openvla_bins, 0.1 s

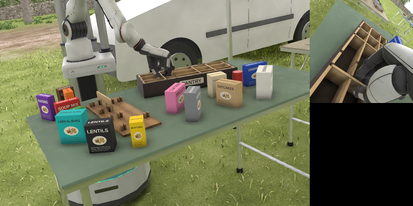R 38 -127 1570, 20 91 35, 95 -26 14, 2, tips 21 55 177, 34 78 178, 9 79 178, -15 61 79, -31 60 72. Base. Camera 491, -12 -93 -34

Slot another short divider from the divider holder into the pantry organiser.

128 128 128 128 128 128 7 128 128 128 128 129 128 128 128 128 128 128 128 128 128 128 128 128 128
